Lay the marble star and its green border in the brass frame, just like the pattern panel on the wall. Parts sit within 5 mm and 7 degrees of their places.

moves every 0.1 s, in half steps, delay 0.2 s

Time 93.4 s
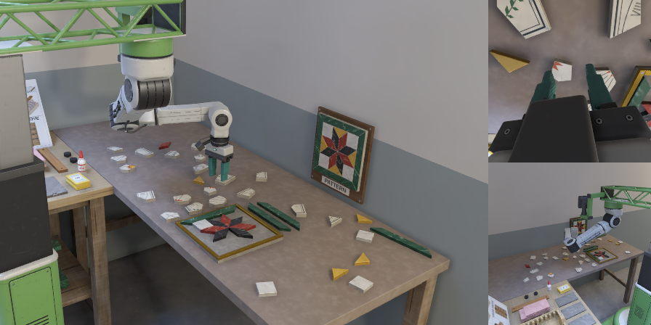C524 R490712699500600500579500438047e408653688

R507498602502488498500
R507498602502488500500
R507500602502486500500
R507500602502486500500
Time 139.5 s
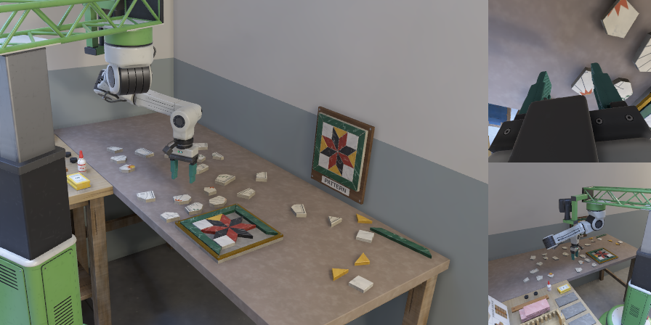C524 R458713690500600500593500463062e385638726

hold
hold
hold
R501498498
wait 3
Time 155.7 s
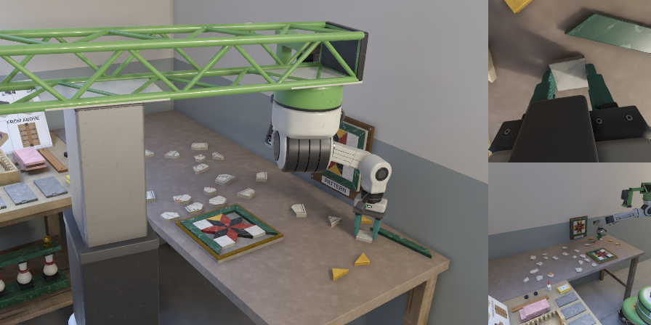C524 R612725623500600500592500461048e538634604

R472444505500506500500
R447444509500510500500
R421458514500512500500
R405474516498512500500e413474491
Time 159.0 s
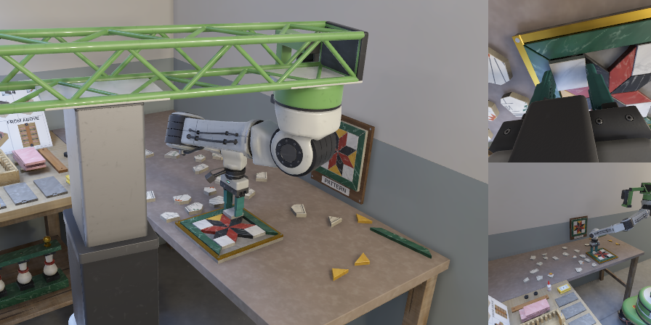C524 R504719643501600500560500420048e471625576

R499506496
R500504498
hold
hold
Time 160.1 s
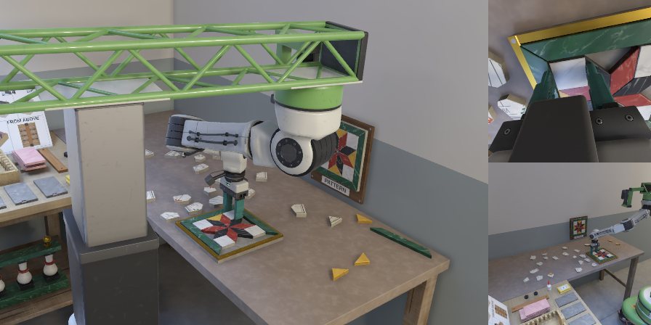C524 R504721642501600500560500420058e471626575

R504488499
R508470500
R526458497502500500486e498470507
R553460491501498498500e503470512
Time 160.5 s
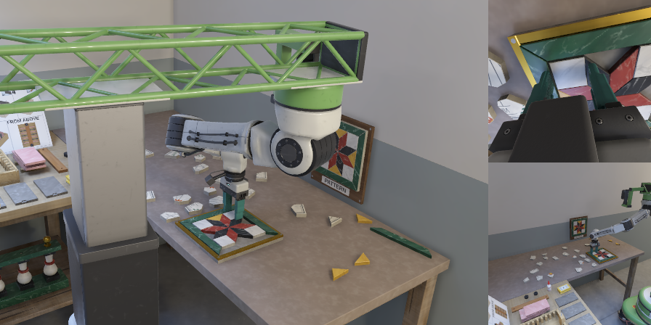C524 R505720642501600500560500420054e471625575

R581470488501498496500e510478516
R599482485503498495500e521488526
R608492485503498495500
R609498483503496495500
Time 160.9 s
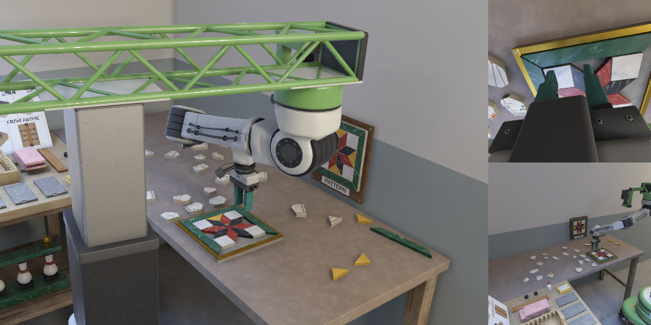C524 R515713640502600502561500421040e471620577

R611498482503496495500
R611498482503496495500e545504538
R610500485503498495500e549504539
R608500485505498497500e553508538
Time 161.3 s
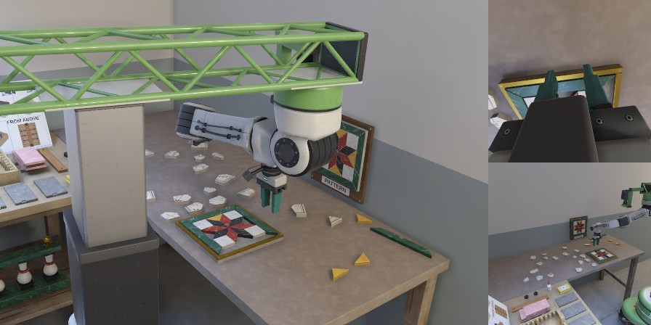C524 R541711637506600504563500422040e481621586

R609500483505496497500e557506539
R609498483503496495500
R610498485503498495500
R609498483503498495500
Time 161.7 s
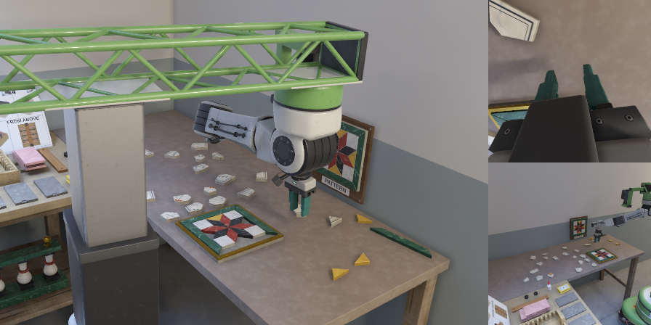C524 R561712634508599507565501424040e490621593

R609500483505496495500e576510532
R610500485505496495500e578506530
R610498485505498495500e583508526
R609498483503498495500e586514521
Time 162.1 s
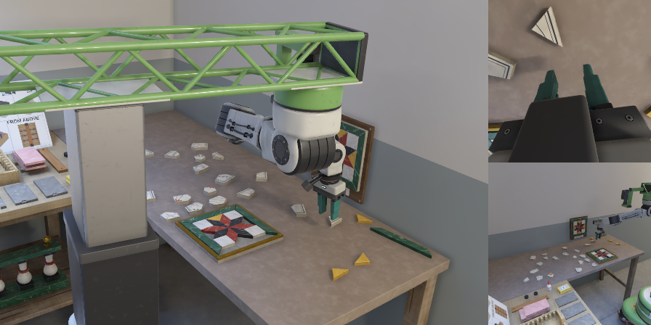C524 R588712630511599510567500426040e510624602

R609498483503496497500e591512518
R610500485505496497500e592510514
R608502485505498495500e591510508
R607506483505498495500e594510503
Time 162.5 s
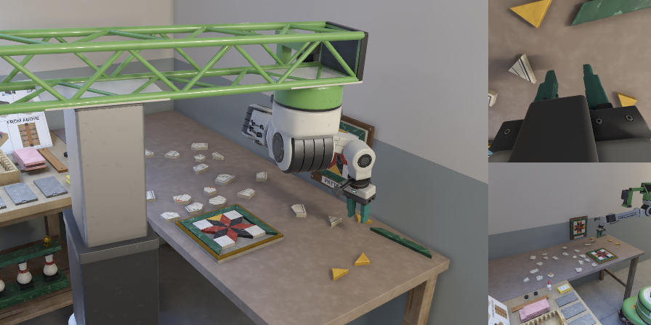C524 R611711626513598513569500427040e529627606

R601512485503496495500
R587518486503496495500
R564522490503498497500
R544522493503500497500
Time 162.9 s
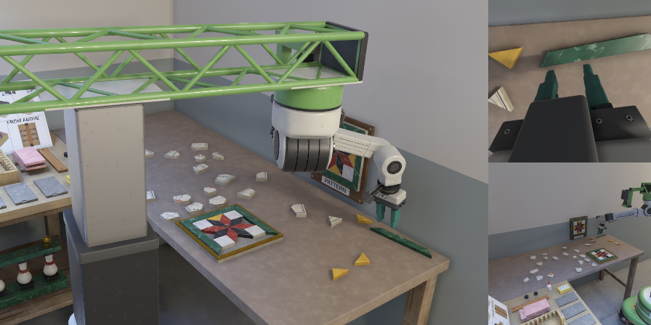C524 R631713623516597516570500428040e544629606

R524518496
hold
hold
hold
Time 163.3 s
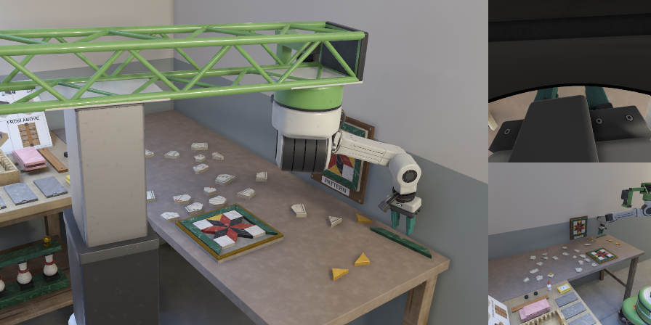C524 R641718622517597517571500429040e553633604

hold
R504506499
R507512496
R506516492
R504516493
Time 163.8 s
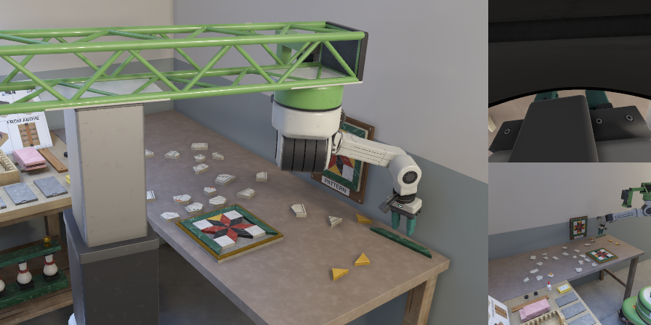C524 R641718622518597517570500429040e554633604

R503514495
R501512498
R500512500
R500510500
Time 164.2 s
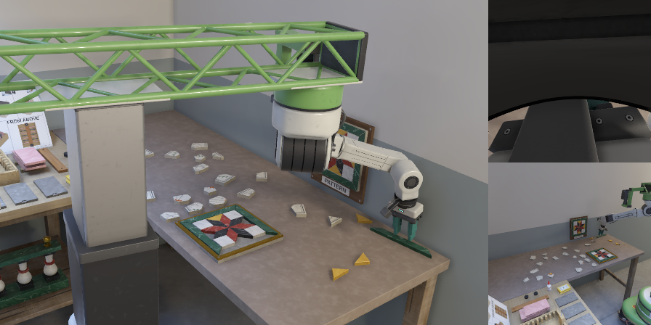C524 R643722621518597517570500429040e555636602

R491506498e497496503
R481506499
R467506498
R456506499
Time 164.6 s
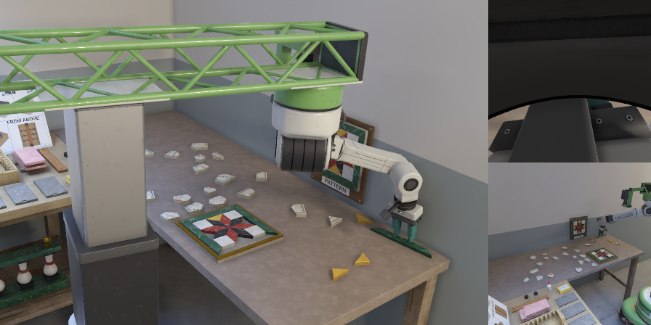C524 R642723620518597518570500429040e554636603

R460506498
R471504499
R483498498
R490492501
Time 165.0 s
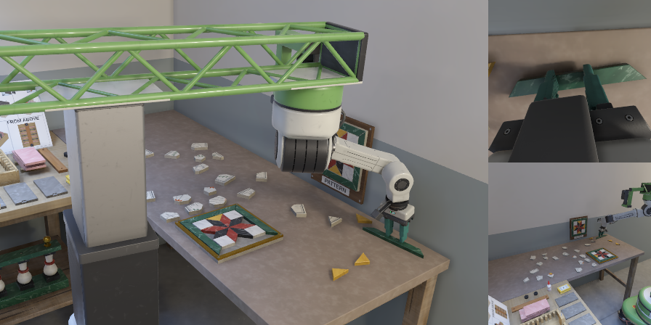C524 R635723620518597518570500429040e547635604

R498490499
hold
hold
hold
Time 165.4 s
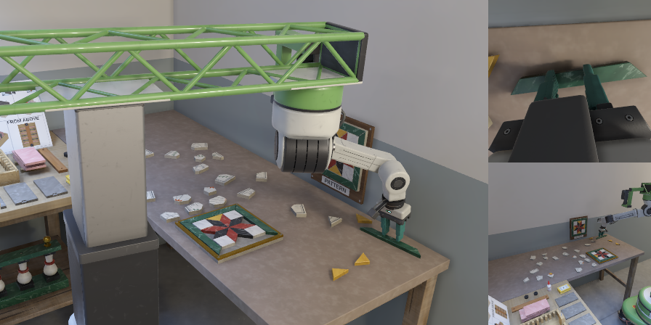C524 R633722620518597518570500429040e546635604

R500484500500502500500
R500472500500506502500
R498472500499516502500
R498482499497524503500e495486503
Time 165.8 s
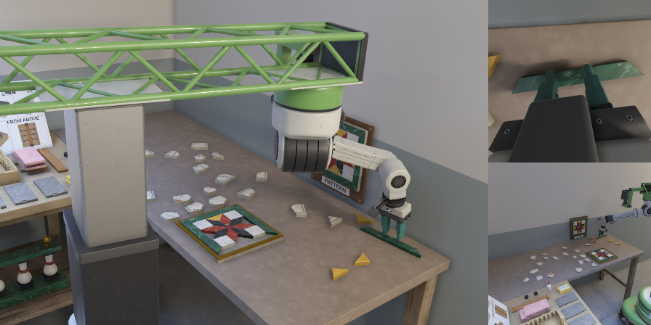C524 R633720620518597517570500428040e546634604

R496488499497530503500e495488503
R496488499497534505500
R494488500497536505500
R492488500497536505500
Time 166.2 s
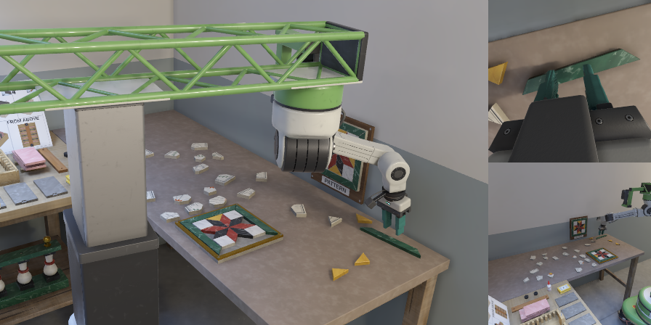C524 R633716620518598512555500417040e545631605

R490492501497536505500
R490492501498536507500
R487494499500536506500
R486496502499534504500e499490502
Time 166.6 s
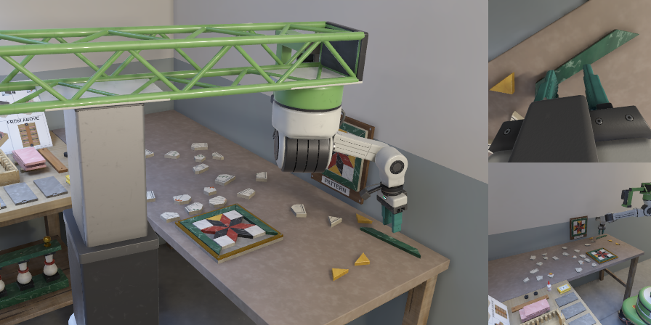C524 R630714620516599505528500404040e544630606

R484498502499534504500
R486498503500536506500
R486498502500536506500
R486500502500534506500
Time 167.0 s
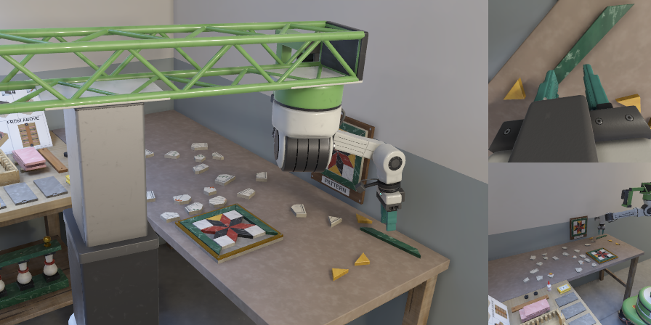C524 R628714620514599501505500400040e543629606

R484502504501534506500
R484504504501536506500
R486504503501536506500
R486506503501534506500e507492502
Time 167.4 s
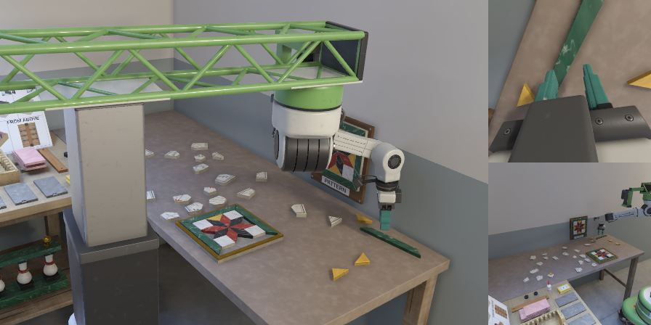C524 R625714621509600498479500402040e543629606

R488508503501534506500
R488508503503536505500
R492510500503536505500
R492512500503534505500
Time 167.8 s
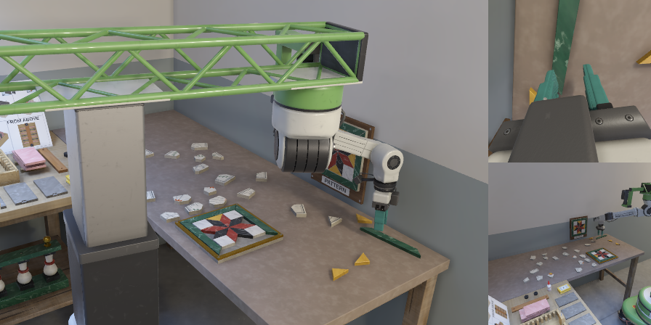C524 R622715622505600498455500411040e544628606

R494510501503530503500
R497508503503526503500
R498506500502520501500
R498506500500514502500
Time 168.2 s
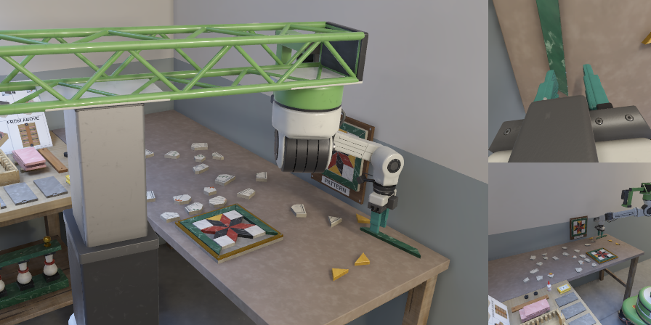C524 R621718622501600499435500424040e545628606

hold
R500500500500502500500
hold
hold
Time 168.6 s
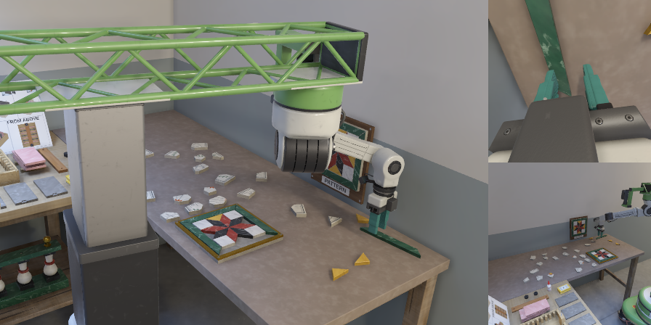C524 R620719622500600500428500430040e546629606

R523506492
R546514484
R556518477e560508491
R551516481e555506490
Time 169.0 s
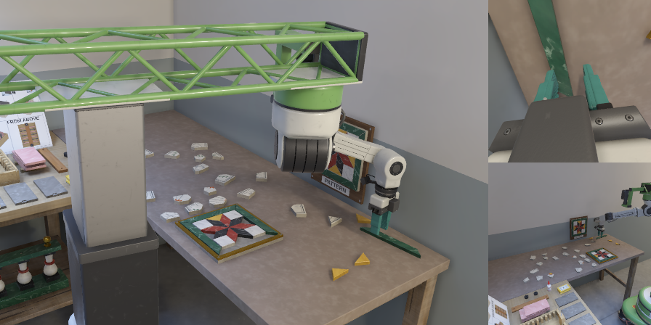C524 R624720621500600500428500430040e547629605

R532514488e533510492
R511516495
R502510501
R503506503502500500460
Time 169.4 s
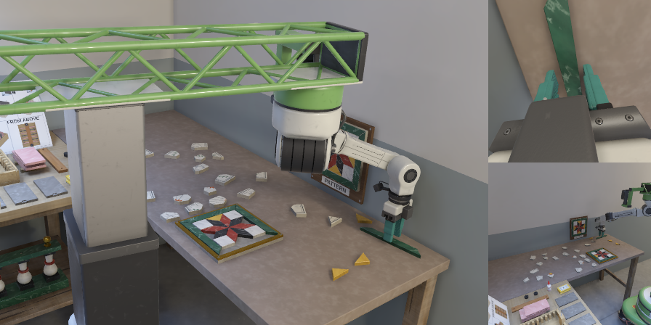C524 R632724618500600500428500430040e558632603

R500504500
hold
R498500499
hold
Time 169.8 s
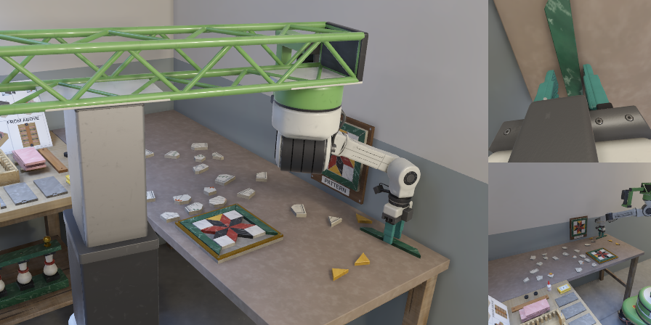C524 R632725618500600501428500430039e558633603

hold
hold
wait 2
R498480499
R493458498500498500500
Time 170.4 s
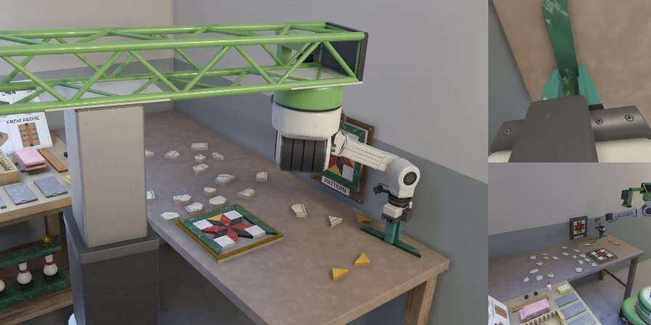C524 R632725618500600501428500430026e558633603

R474444496500488500500
R449444494500476500500
R425456490498468500500e421462516
R405472485498464500500e410470511
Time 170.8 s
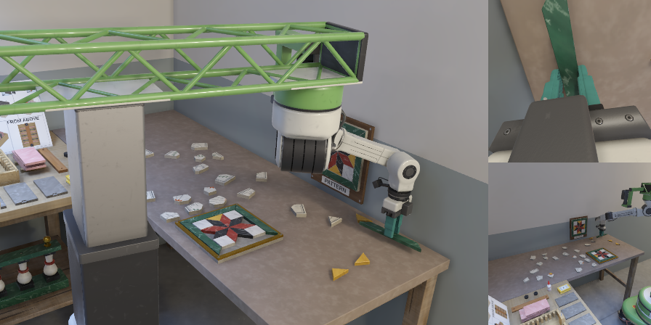C524 R630718618500600501431501428026e554629605

R397488483498464500500e400482503
R395496483500464500500e400486497
R395498485498464500500e393504486
R395498485498464500500e391518476
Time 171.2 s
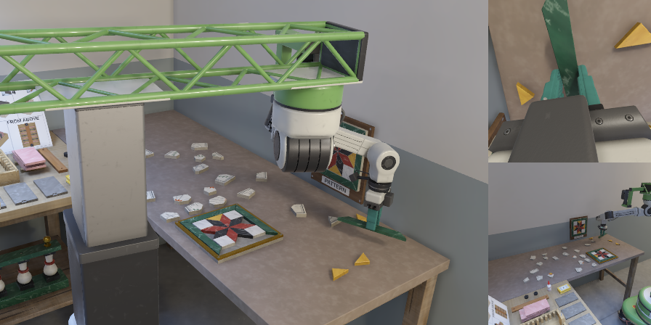C524 R611712615500600501451501413026e535623607

R395500485500464500500e396514471
R397500485500466502500
R395498483499466502500
R395498485498464500500
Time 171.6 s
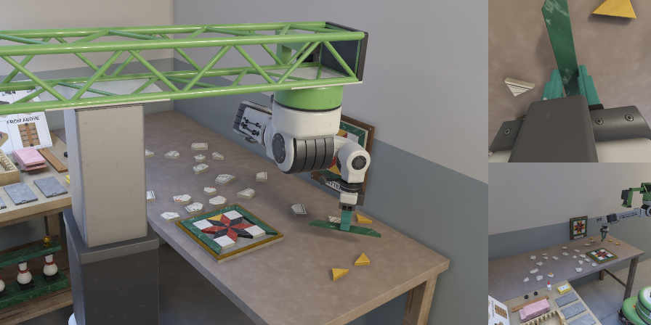C524 R586712611500600501479501402026e507624601

R395498485500464500500e407488451
R397500485500464500500e410484447
R397498485500464500500
R397500483498466500500
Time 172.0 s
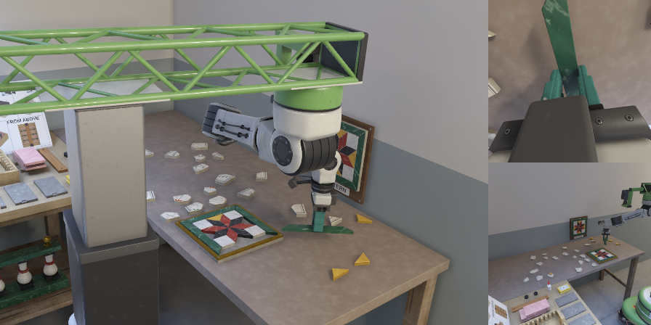C524 R567711609500600500502500400026e492623593

R395500483500466500500
R397500485500464500500
R397502485500464502500
R399508484499466502500e442488426
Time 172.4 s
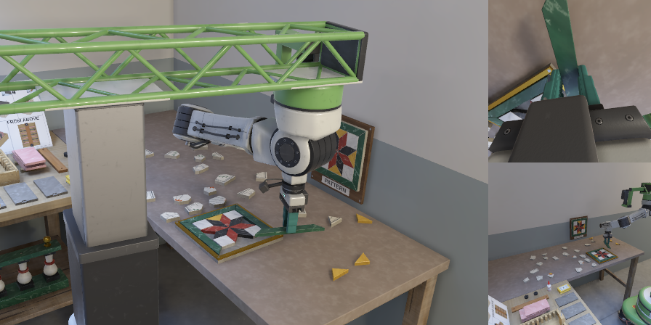C524 R545712605500600500527500404026e473621579

R410514488500468500500e454492433
R425520490500474500500
R449522492500480500500
R468520496500486500500
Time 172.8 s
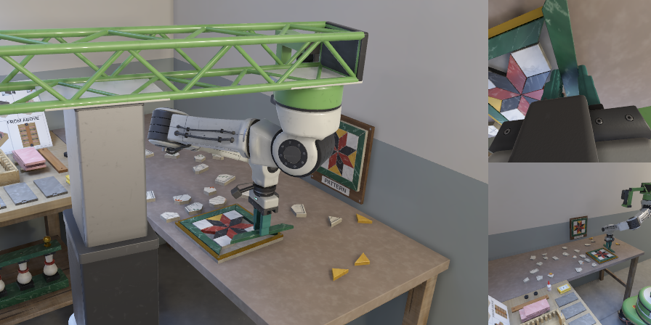C524 R524714602500600500551500414026e461619563

R483512498
hold
hold
hold
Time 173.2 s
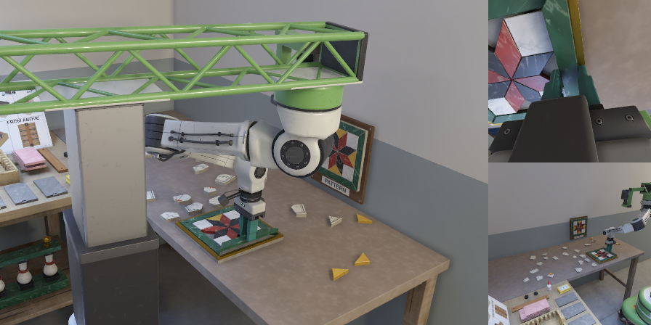C524 R516718601500600500560500420026e458621557

R502500500
R502502500
R502504500
R500506500
R500508500
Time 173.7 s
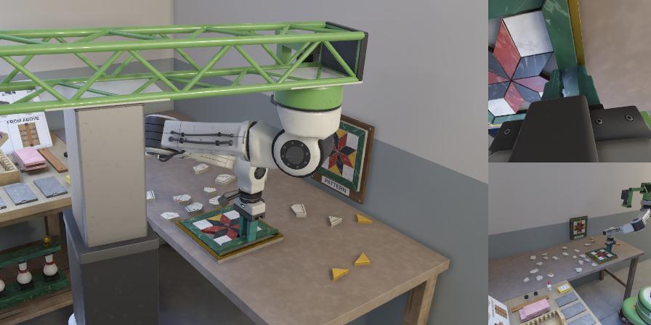C524 R516718601500600500560500420026e458621557

R500508500
R500508500
R500510500500498500500
R500498500500500500500
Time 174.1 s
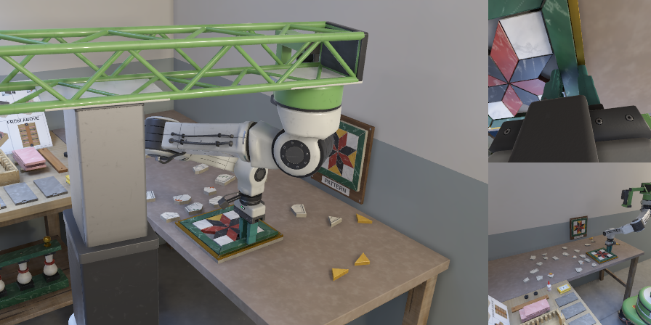C524 R516720601500600500560500420026e458623557

hold
hold
hold
hold
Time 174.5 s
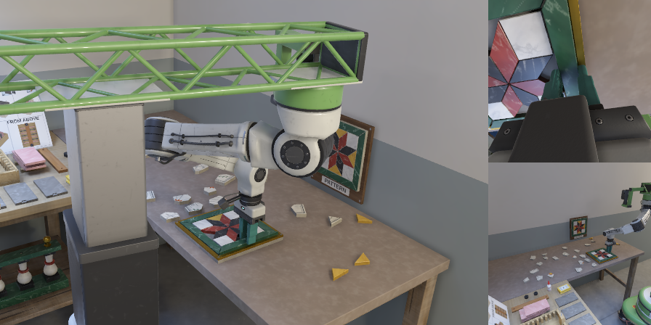C524 R516720601500600500560500420026e458623557

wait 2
R500500500
hold
R500502500
R500502500
R500502498
R500502498
R500502500
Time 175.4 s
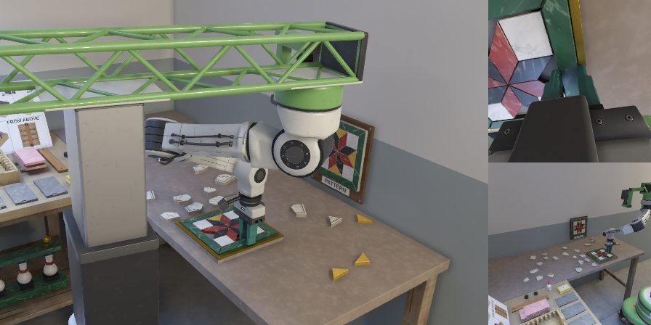C524 R516721601500600500560500420026e458623557

R502502500
R502502500
hold
hold
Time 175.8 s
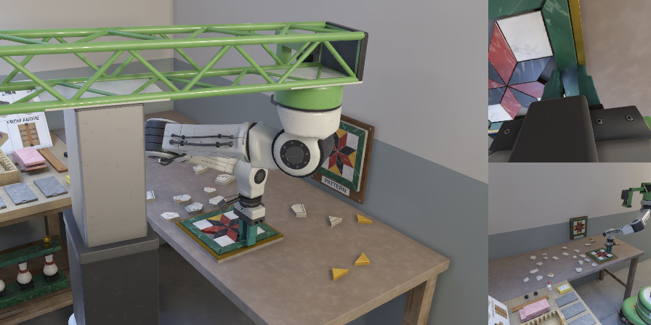C524 R516722601499600500560501420026e458623558

R500500500500500500510
R500500500500500500506
hold
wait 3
R500496498
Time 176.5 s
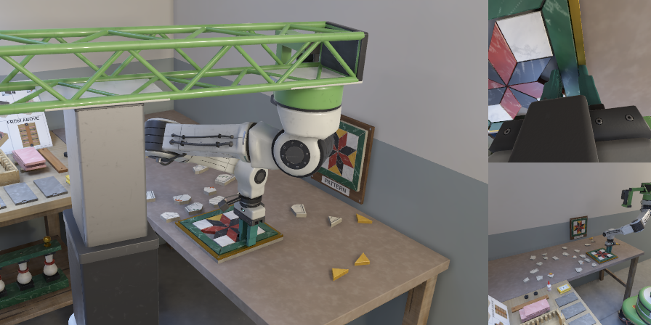C524 R516722601499600500560500420032e458624558

R503480497
R511462495500500500515
R531456486
R555460474500498500500
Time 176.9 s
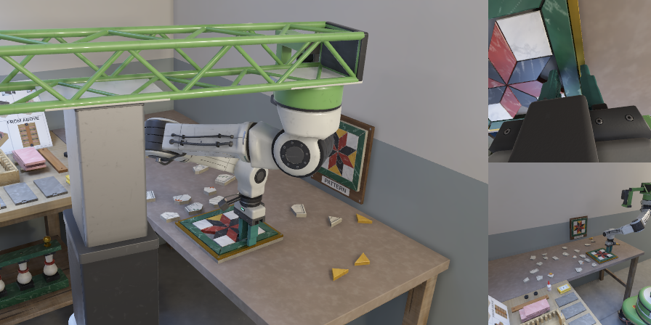C524 R517719601500600500560500420032e458621558

R576474464
R585486460500498500500
R590494456
R592498456500498500500
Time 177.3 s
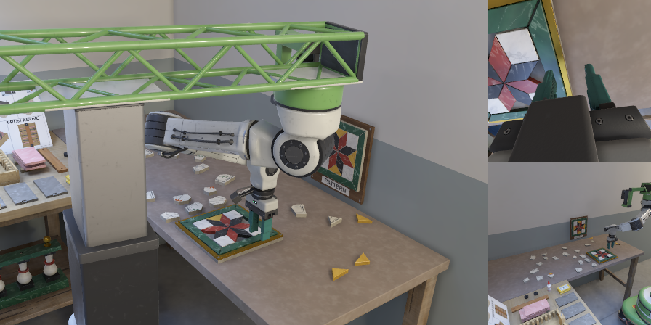C524 R529712595499600500561501420047e462622564

R592500456e552534559
R590500456500498498500
R590500456500496498500
R592502456
